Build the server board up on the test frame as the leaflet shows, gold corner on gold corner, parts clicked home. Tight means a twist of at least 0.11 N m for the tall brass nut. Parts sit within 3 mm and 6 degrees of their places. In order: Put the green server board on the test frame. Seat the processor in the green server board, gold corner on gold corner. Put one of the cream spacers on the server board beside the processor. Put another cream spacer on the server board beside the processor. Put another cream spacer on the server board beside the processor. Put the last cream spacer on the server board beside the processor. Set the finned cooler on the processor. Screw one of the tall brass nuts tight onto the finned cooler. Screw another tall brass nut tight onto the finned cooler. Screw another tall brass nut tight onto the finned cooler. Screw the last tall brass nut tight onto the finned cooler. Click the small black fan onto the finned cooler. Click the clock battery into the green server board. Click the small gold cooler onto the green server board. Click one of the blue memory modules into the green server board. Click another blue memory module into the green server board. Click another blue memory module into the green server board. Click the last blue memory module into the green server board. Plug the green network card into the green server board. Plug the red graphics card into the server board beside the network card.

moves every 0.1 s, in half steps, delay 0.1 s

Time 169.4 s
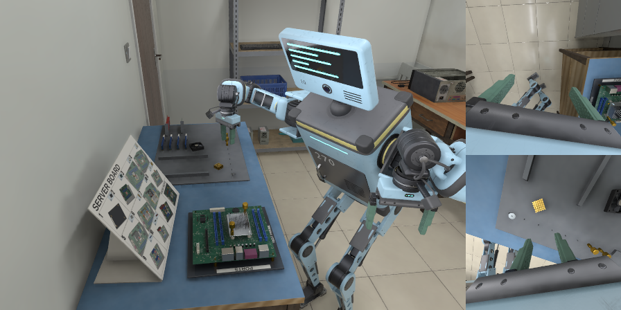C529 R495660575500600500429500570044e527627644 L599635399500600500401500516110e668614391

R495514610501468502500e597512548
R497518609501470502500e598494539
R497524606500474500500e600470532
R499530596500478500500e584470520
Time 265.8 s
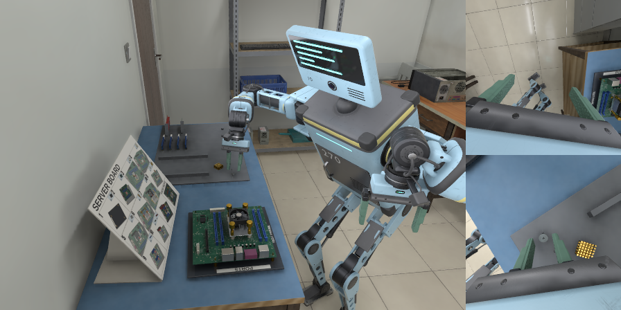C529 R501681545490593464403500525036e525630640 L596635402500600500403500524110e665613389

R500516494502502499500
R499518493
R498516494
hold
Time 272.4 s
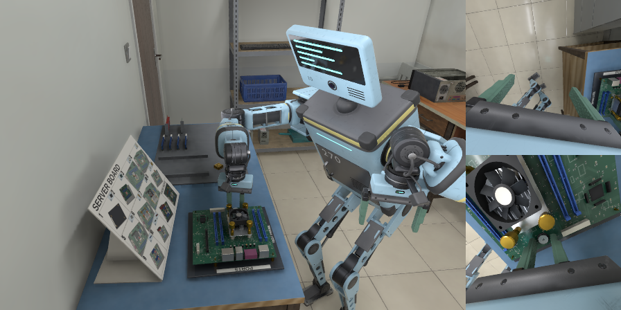C529 R503677474500600500401500515029e501628550 L596635402500600500403500524110e665613389

hold
hold
hold
hold
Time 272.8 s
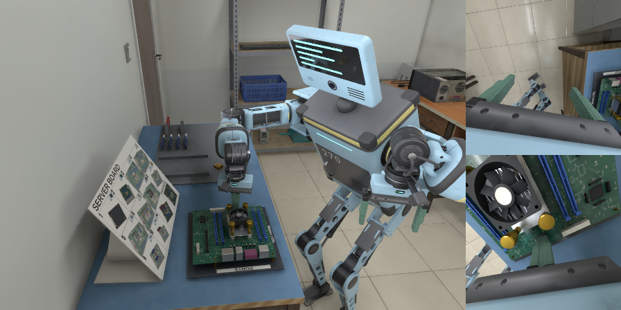C529 R503677474500600500401500515000e501628550 L596635402500600500403500524110e665613389

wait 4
R501504502499500498500
R501508502
R500510500
R500510500
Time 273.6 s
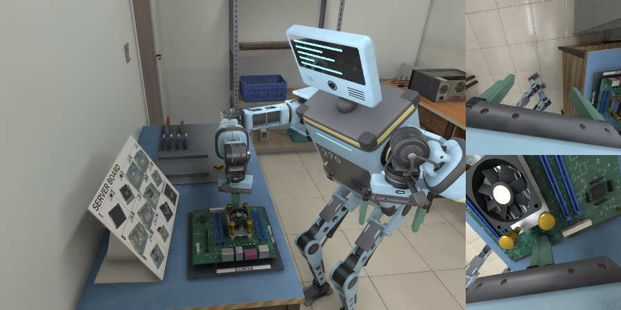C529 R503678474500600500401500515000e501629551 L596635403500600500403500524110e665613389

R500516500
R500518500
R499500498500500500500
hold
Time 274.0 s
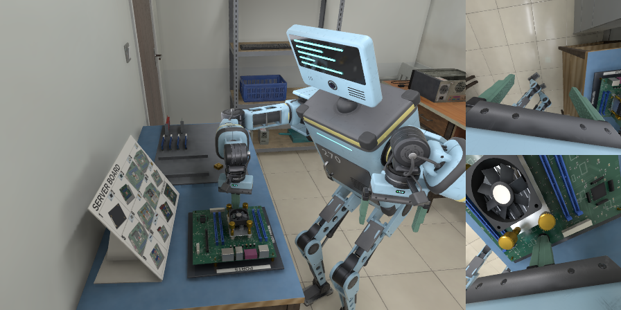C529 R503678474500600500401500515000e501629551 L596635403500600500403500524110e665613389

R500500500
hold
hold
hold
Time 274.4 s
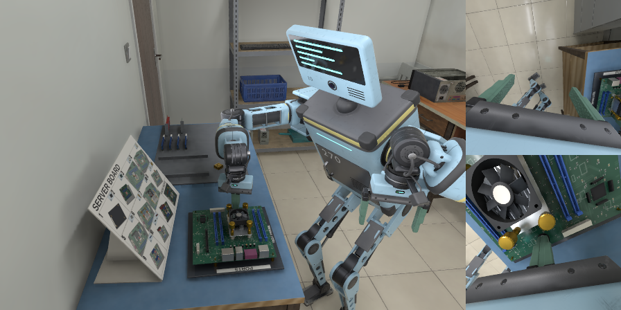C529 R503678474500600499401500515000e501629551 L596635403500600500403500524110e665613389

R500496500500500500540
R500490500500500500540
R498482504500500500540
R496478514500502500532
R492476539500506500500
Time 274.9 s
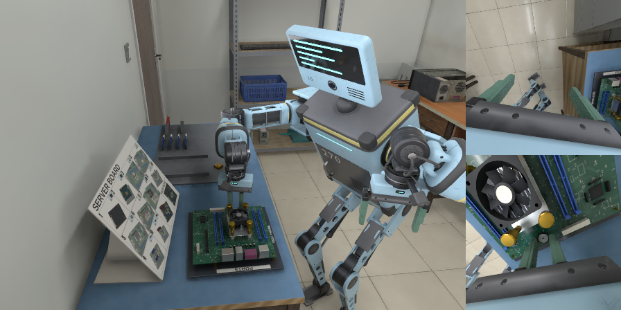C529 R503675475500600499401500515038e501627552 L596635402500600500403500524110e665613389

R484478567500510500500
R479482588500514500500
R476486600502518499500
R476492603502522499500
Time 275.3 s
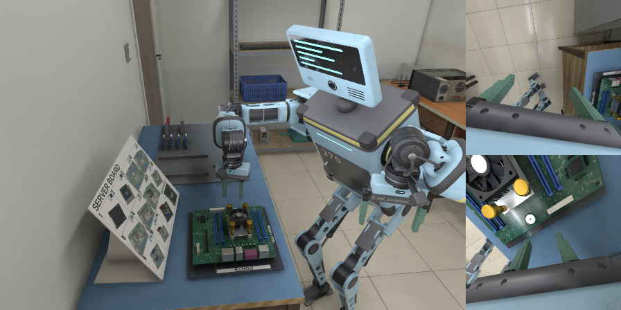C529 R499671490500600499403500524048e497626569 L596635403500600500403500524110e665613389

R476496606502524499500
R476498606502524499500
R477498605502526499500
R477502605502526499500e519496600
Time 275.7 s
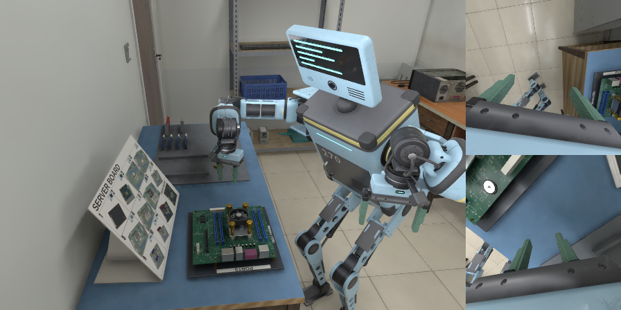C529 R494670514500600500409500541048e498627592 L596635403500600500403500524110e665613389

R475504605500526500500
R475506605500526500500
R476508606502524499500
R476514603502520499500
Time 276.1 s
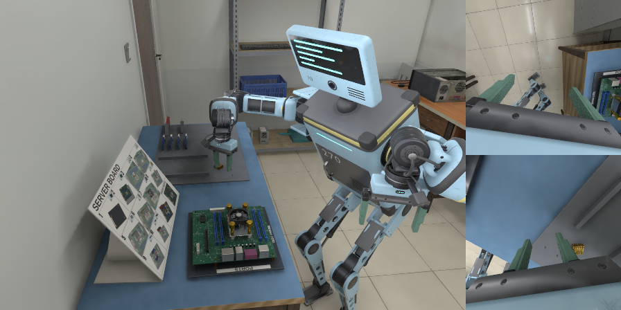C529 R489671537500600499419501558048e505627614 L596635403500600500403500524110e665613389

R478520596502516499500
R483526578501512502500
R488532559501508502500
R492530533
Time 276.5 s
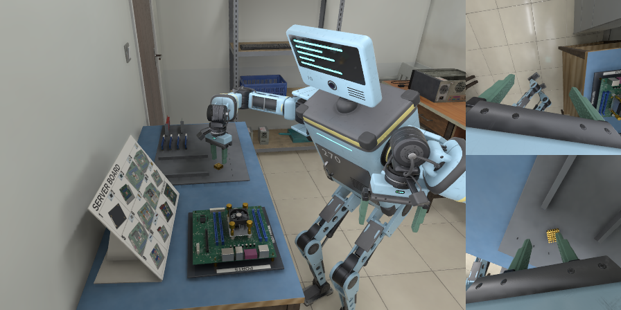C529 R485675554500600500425500567048e512628626 L596635403500600500403500524110e665613389

R496524514500502500500
R498514504
hold
hold
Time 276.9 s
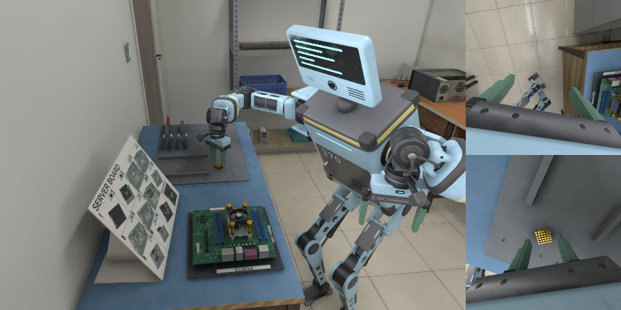C529 R484680559500600500427500568048e515630629 L596635402500600500403500524110e665613389

R500508500500500500508
R498518501
R498524501
R500522500
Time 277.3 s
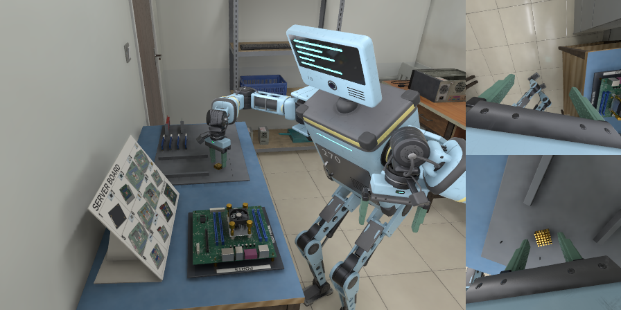C529 R484683559500600500427500568056e515630629 L596635402500600500403500524110e665613389

R500514500
R500504500
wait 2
R500500500500500500460
R500500500502500499460
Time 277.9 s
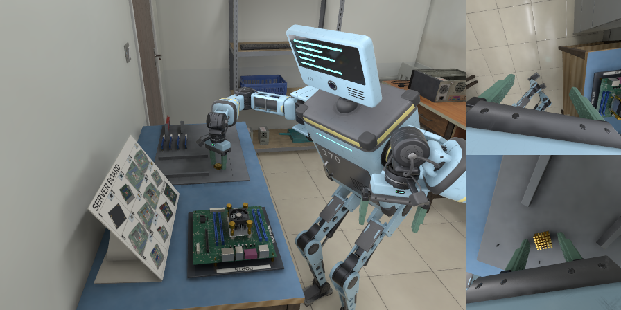C529 R484685559500600500427500568056e515631629 L596635402500600500403500524110e665613389

R500500500502500499460
R500500500500500500462
R500500500
hold
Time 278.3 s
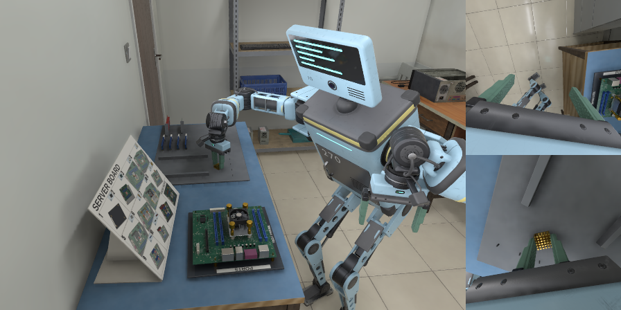C529 R484685559501600500427500568029e515631629 L596635402500600500403500524110e665613389

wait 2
R500492500
R500482500
R500468500
R500458500e497484497
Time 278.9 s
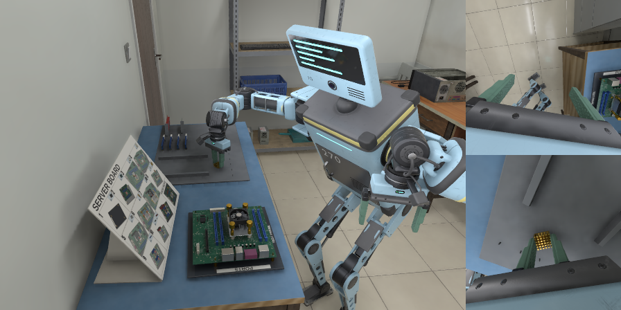C529 R484681559501600500427500568029e515630629 L596635402500600500403500524110e665613389

R500464500e499486498
R500476500e499494498
R500490500e499496498
hold
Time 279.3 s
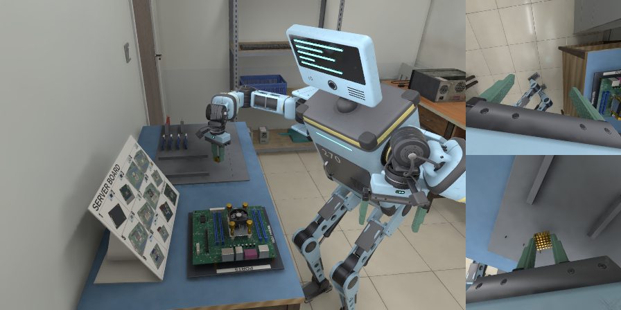C529 R484676559501600500427500568029e515628629 L596635402500600500403500524110e665613389

hold
hold
B503498503
B511492511
B522484522
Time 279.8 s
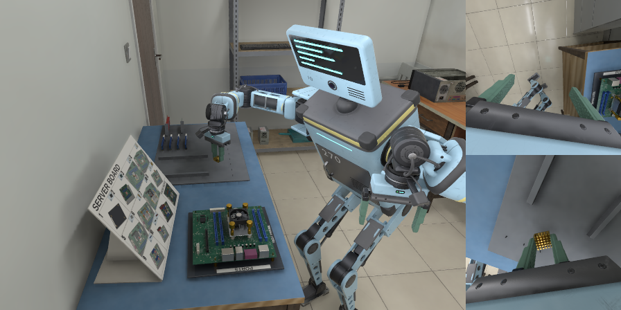C529 R484675558500600500426500568029e511628628 L597635402500600500403500523110e665613390

B531477532
B537473538
B537473538
B533476534
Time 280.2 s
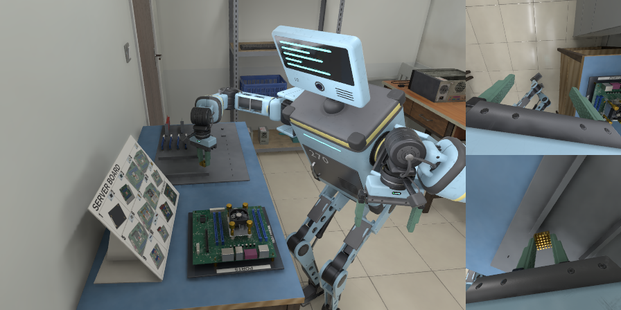C529 R464676545501600500420500560029e484628616 L592635401500600500401500513110e661613396

B526482526
B515490515
hold
hold
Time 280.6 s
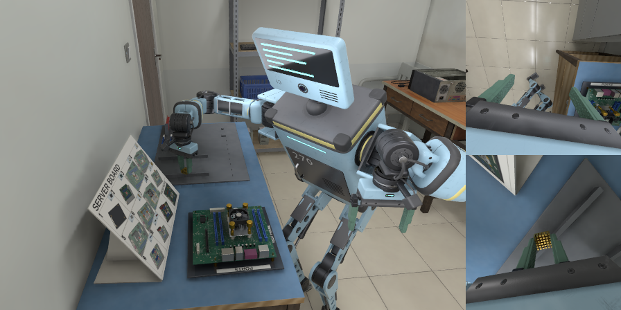C529 R451676534501600501416501555029e470628608 L588635399501600500400501507110e659613398

hold
hold
hold
hold
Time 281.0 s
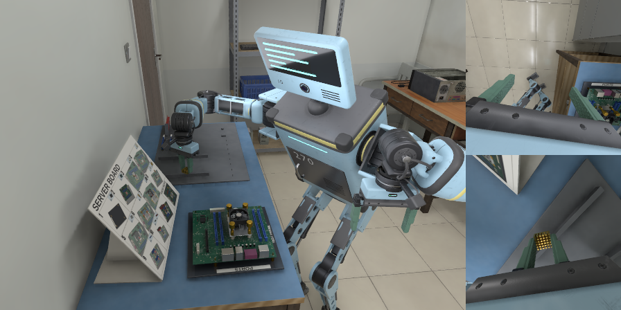C529 R452676535500600500416500555029e471628609 L590635399500600500400500507110e659613398

hold
R502488496
R502478490500502500500
R511468470500508500500
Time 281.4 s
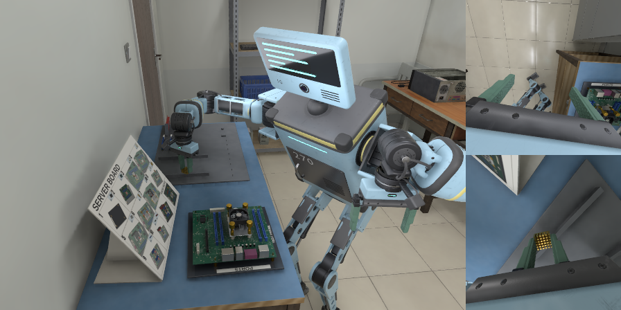C529 R453674534500600500416500555029e470627608 L589635400500600500400500507110e659613398

R518464445500514500500
R525470422500522500500
R529480408500528500500
R530486407500532500500
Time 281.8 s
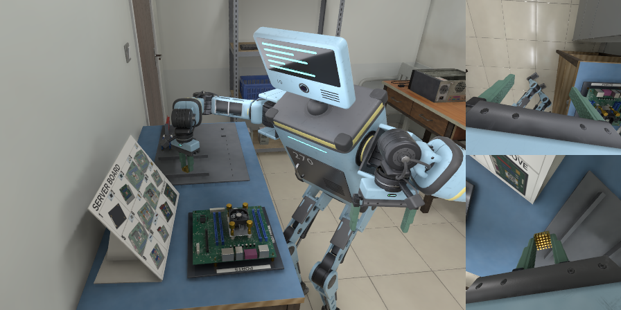C529 R457667521501600500424500566029e464626593 L589635400500600500400500507110e659613398

R529492411500534500500e480488411
R528496414500536500500
R528498417500536500500
R527500418498536501500
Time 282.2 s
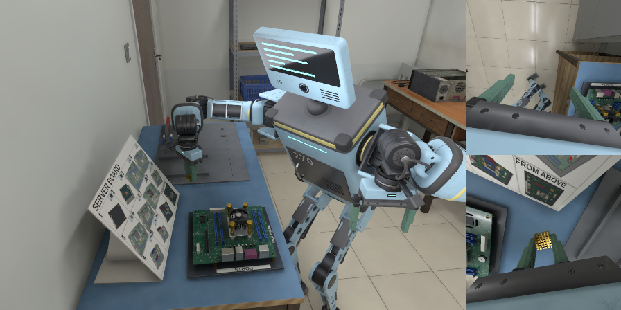C529 R463666502501600501444500583029e461624574 L589635400500600500400500507110e659613398

R525502417498536501500
R528504414500536500500
R530508413500534500500
R530514407498532501500e516496409
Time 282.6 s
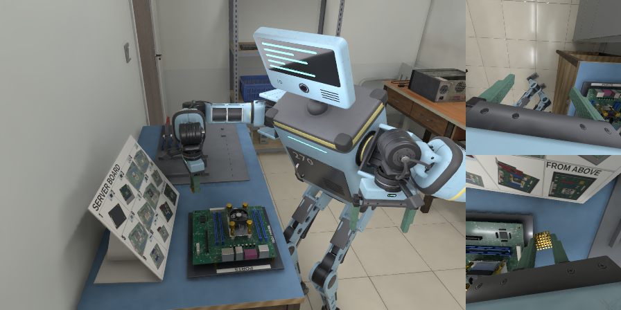C529 R469666483501600500469500595029e462624555 L589635400500600500400500507110e659613398

R529520411498528501500
R523524429498520501500
R518528450499514498500
R509526471
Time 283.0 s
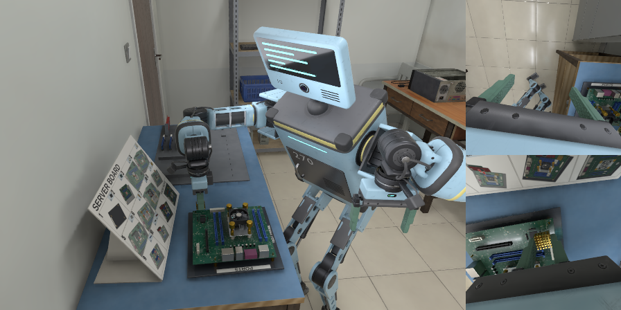C529 R474671466500600500487500599029e465625540 L589635399500600500400500507110e659613398

R504524486498502501500
R502514496
R502504499500500500500
R500500500
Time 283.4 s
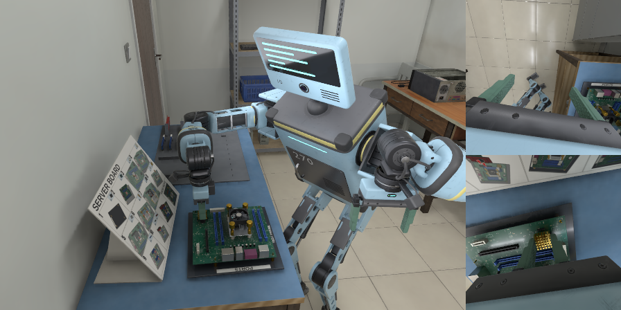C529 R475675463500600499489501599029e466627538 L589635400500600500400500507110e659613398

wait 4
R501500502
hold
hold
hold
R500502500
R499504498
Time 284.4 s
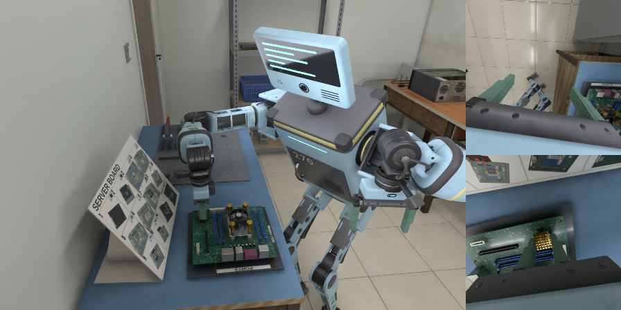C529 R475675463501600500489500599029e466627539 L589635399500600500400500507110e659613398

R499506498
R499508498
R500510500
R500510500
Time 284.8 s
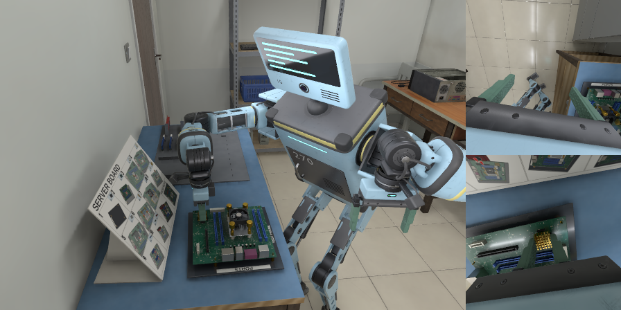C529 R475677463501600500489500599029e466628539 L589635399500600500400500507110e659613398

R500510500
R500510500
R500514500
R500518500
R500522500
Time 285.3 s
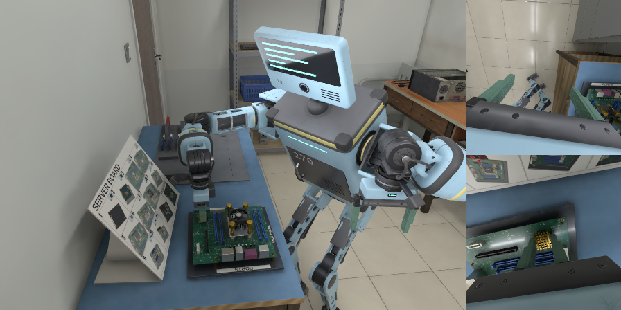C529 R475677462500600499489501599029e466629539 L590635400500600500400500507110e659613398

R500500500
hold
hold
hold
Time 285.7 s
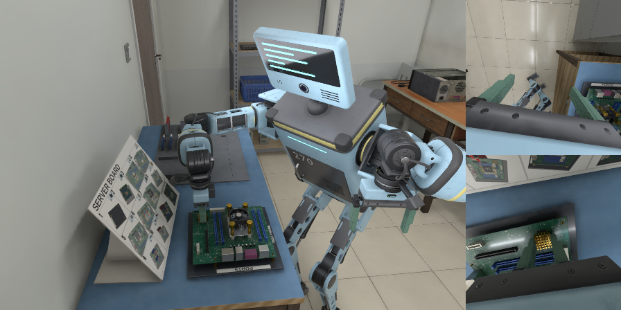C529 R475678462501600500489500599029e466629538 L589635399500600500400500507110e659613398

hold
hold
R500500500500500500510
R500500500500500500509
hold
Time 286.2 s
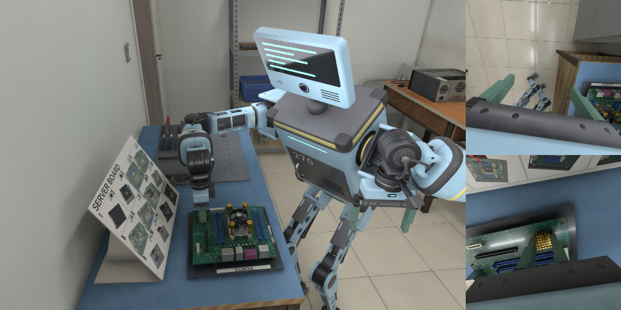C529 R475678462501600500489500599038e466629538 L589635400500600500400500507110e659613398

hold
R500496500
R501484502
R498472510
R492466533500496500500
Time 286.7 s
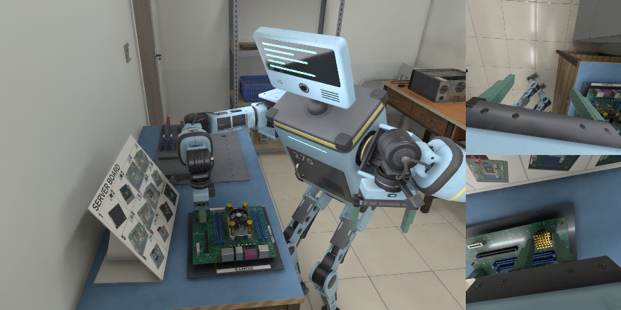C529 R475675463501600500489500599038e466627539 L589635399500600500400500507110e659613398

R486464560500490500500
R480470584500484500500
R476480600500478500500
R476486609500474500500
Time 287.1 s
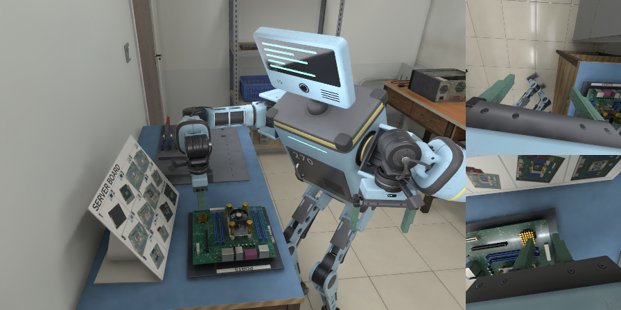C529 R472668477500600499480501598038e461625556 L589635399500600500400500507110e659613398

R476490609502472499500
R476492609502470499500
R476494609502468499500
R476496609500464500500e515496612
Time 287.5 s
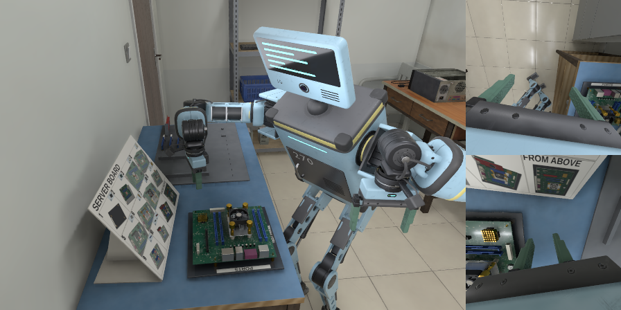C529 R467666501500600499459501591038e461626580 L589635399500600500400500507110e659613398

R476498609500464500500
R476498609500464500500
R476498609502462499500
R476498606503462500500
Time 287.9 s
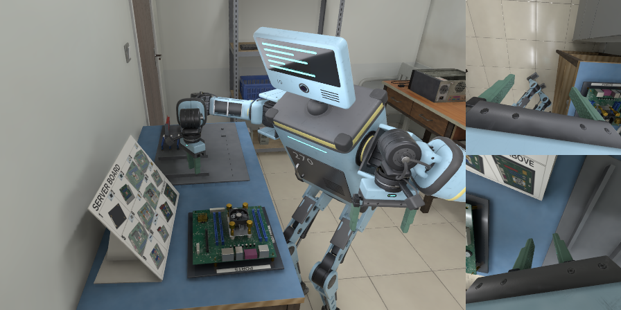C529 R462666525500600499436501577038e468626603 L589635399500600500400500507110e659613398

R476500603501462502500
R476500603500462500500
R476500606500462500500
R474502607500462500500
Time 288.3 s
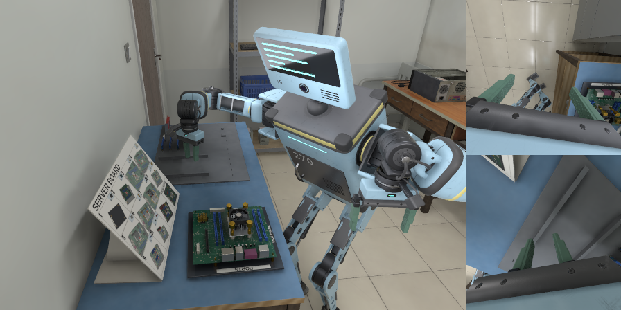C529 R457666548500600499417501555038e480626623 L589635399500600500400500507110e659613398

R474504607500462500500
R476504606501464502500
R476504609501464502500e563502554
R476504609500466500500
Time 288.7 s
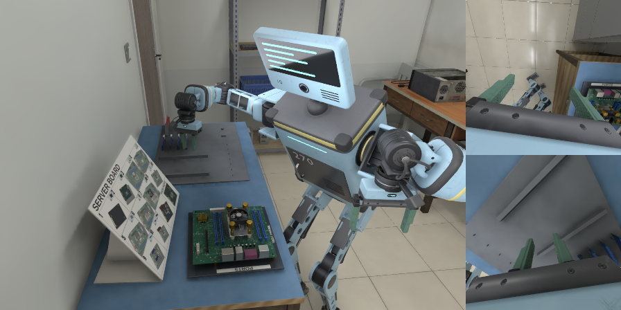C529 R452666572500600499405500530038e495625636 L589635400500600500400500507110e659613398

R474506607500466500500
R476510609503468500500
R476512609501472502500
R476516606500476500500e543500521
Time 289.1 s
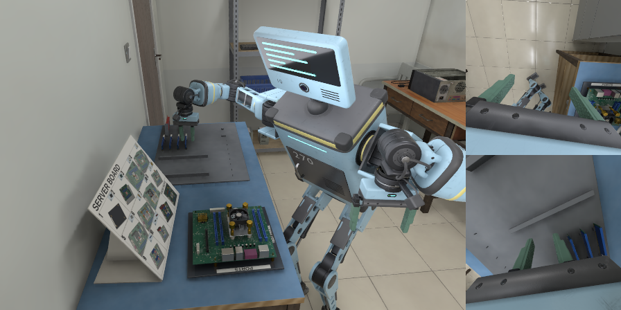C529 R447668595500600500400500506038e507625644 L589635399500600500400500507110e659613398

R478520596500478500500e532506515
R482524577501484502500e522506510
R488524553501490502500
R492524531
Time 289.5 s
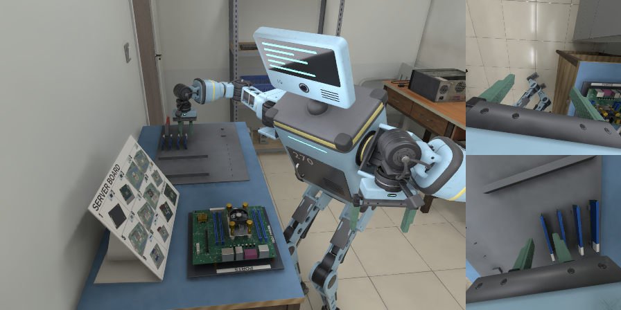C529 R442673615500600499400500492038e512626646 L589635400500600500400500507110e659613398

R498520515
R500510506
R500502503502498499500
R500500500
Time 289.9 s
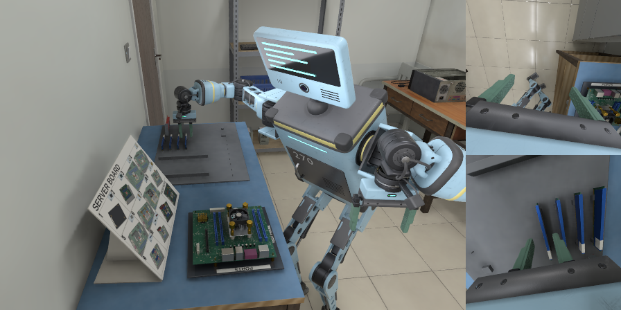C529 R442676618500600499400500491038e513626646 L589635400500600500400500507110e659613398

R499500498500500500500
R499502498500500500494
R496510498
R495518497
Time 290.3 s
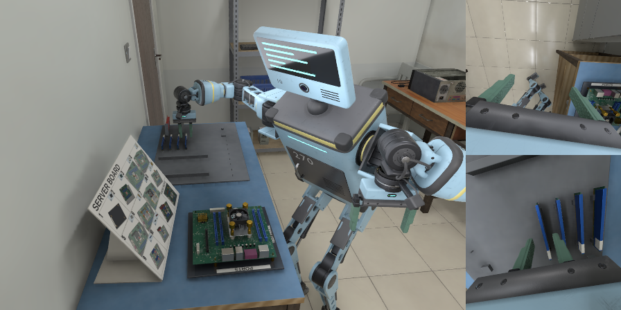C529 R442676618500600500400500490032e512625646 L589635399500600500400500507110e659613398

R496520495
R499518498
R500510500
hold
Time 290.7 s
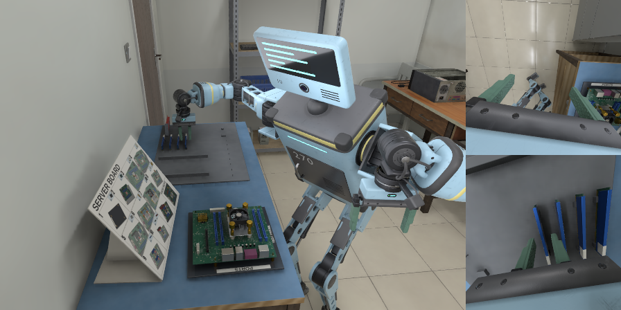C529 R441680617501600500400501490032e512625646 L589635399500600500400500507110e659613398

hold
R500500500500500500468
hold
hold
